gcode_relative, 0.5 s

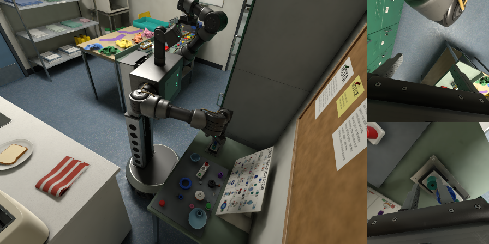R 490 -27 820, 0 0 -100, -77 64 0, 39. L 75 381 1361, -6 14 -99, -99 -12 4, 110. Base. Camera 484 -893 1807, -19 69 -69, 93 35 9

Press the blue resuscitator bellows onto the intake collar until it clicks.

T1 G91 G1 X6.7 Y-111.9 Z26.6
